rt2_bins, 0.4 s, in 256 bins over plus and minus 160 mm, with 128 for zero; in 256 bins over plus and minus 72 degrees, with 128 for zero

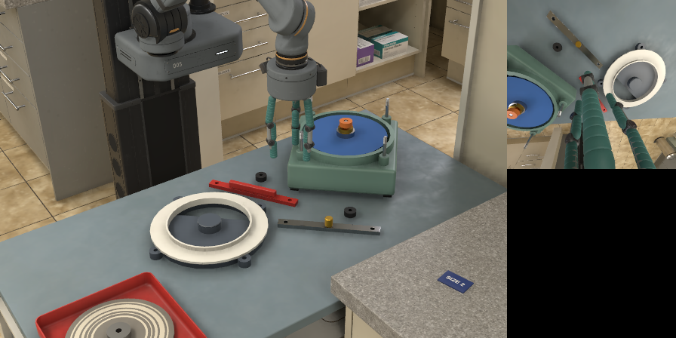R 605 9 174, -1 0 -100, 69 -72 -1, 66. Base. Camera 1741 -799 993, -72 45 -53, 55 84 -3

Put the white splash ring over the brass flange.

0 150 72 88 128 128 194 123 128 128 128
